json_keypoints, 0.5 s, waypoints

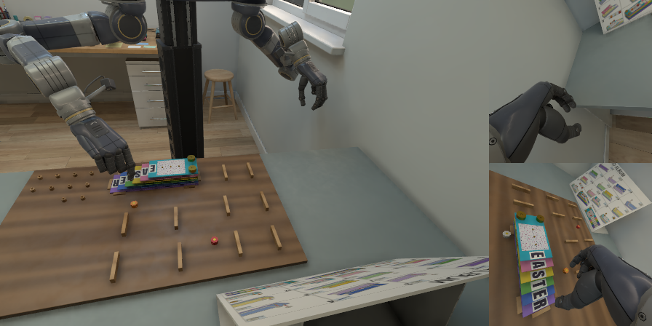R 452 -327 892, 0 0 -100, 84 54 0, 44, tips 15 5 126, 15 84 125, 6 44 74, -10 40 66, -22 39 59. L 391 308 945, 10 3 -99, -94 -34 -11, 30, tips 15 -24 125, 24 -69 125, 6 -69 126, -10 -40 66, -21 -39 60. Base. Camera 1000 -305 1311, -67 41 -62, 47 88 8
{"right": {"points": [452.3, -327.1, 1012.1, 424.6, -344.4, 892.3, 478.8, -309.9, 892.0], "thumb": [15.3, 4.6, 125.8], "index": [15.3, 84.0, 125.4], "middle": [6.0, 43.6, 74.3], "ring": [-9.7, 40.1, 65.9], "little": [-21.6, 38.9, 59.4]}, "left": {"points": [378.7, 304.1, 1064.3, 367.7, 299.4, 942.3, 414.6, 316.3, 947.8], "thumb": [15.2, -23.9, 124.6], "index": [23.6, -69.3, 125.3], "middle": [6.0, -68.8, 125.7], "ring": [-9.7, -40.2, 66.1], "little": [-21.5, -39.3, 59.7]}, "base": [0.0, 0.0, 0.000]}

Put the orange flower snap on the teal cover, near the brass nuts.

{"right": {"points": [506.1, -316.9, 975.7, 486.6, -327.9, 855.7, 525.5, -306.0, 855.7], "thumb": [15.3, 18.6, 124.5], "index": [15.3, 68.7, 125.4], "middle": [6.3, 43.5, 74.6], "ring": [-9.7, 40.1, 65.8], "little": [-21.4, 38.9, 59.5]}, "left": {"points": [378.9, 304.4, 1064.0, 368.0, 299.6, 942.0, 414.8, 316.5, 947.4], "thumb": [15.1, -24.1, 124.5], "index": [23.6, -69.0, 125.0], "middle": [5.9, -68.5, 125.7], "ring": [-9.7, -40.3, 65.6], "little": [-21.3, -39.0, 59.6]}, "base": [0.0, 0.1, 0.000]}
